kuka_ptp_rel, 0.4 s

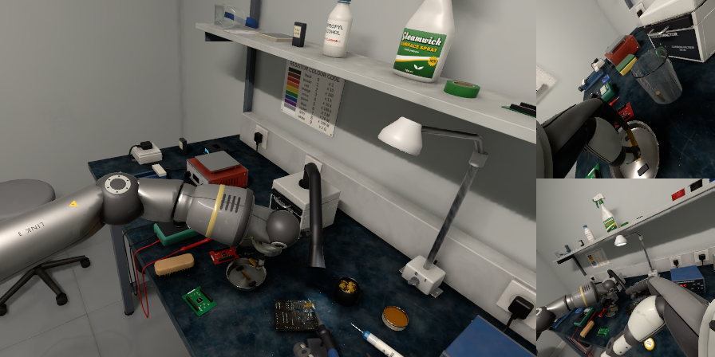R joints 81 65 -3 131 -77 70 -96, 519 -162 356, -4 90 -44, 100 4 -2, 81, tips 13 -10 103, 18 89 104, 3 90 105, -11 90 102, -24 88 86. L joints 128 17 -114 58 -101 100 -53, 790 201 59, 0 1 -100, -3 -100 -1, 16, tips 13 -18 104, 12 -58 105, 6 -37 60, -8 -34 53, -18 -33 48. Torso joints 142. Camera 410 -266 646, 56 66 -50, 80 -60 10

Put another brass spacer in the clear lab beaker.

R: PTP_REL {A1 -0.03, A2 -0.02, A3 -0.01, A4 -0.04, A5 -0.01, A6 0.00, A7 -0.05}
L: PTP_REL {A1 4.13, A2 2.46, A3 0.29, A4 0.25, A5 -3.33, A6 -6.38, A7 -16.67}
L: GRIP(12.4)
